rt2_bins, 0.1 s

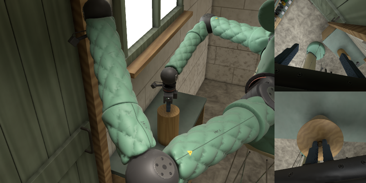R 560 -59 227, 0 0 -100, 34 -94 0, 13. L 566 459 717, 0 0 -100, 58 -81 0, 110. Camera 23 1156 1220, 43 -71 -55, -87 -49 -4

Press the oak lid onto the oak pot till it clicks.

0 128 128 128 128 128 128 255 127 128 128 128 128 128 0
